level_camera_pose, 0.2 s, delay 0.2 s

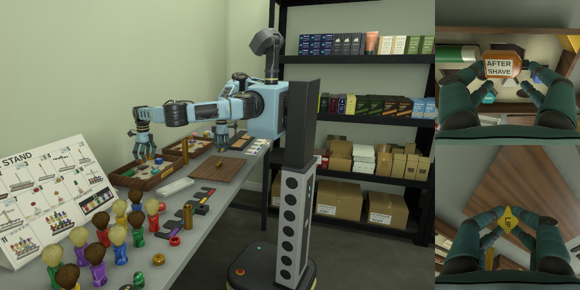R 15 468 1425, 0 100 0, 36 0 -93, 8, tips 19 -11 131, 19 13 131, -19 13 131, -19 -13 130. L -358 476 1323, 0 100 0, 38 0 93, 64, tips 19 39 131, 19 -41 131, -19 -32 131, -19 31 131. Base. Camera 553, 0 30 95, 100 1 0
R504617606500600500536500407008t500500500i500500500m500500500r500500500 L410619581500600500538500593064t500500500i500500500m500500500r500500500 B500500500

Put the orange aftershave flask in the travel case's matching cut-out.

R494613632500600500558500419000t500508497i501484493m501484493r501516492 L410628581500600500538500592049t500496500i500507500m500496500r500504501
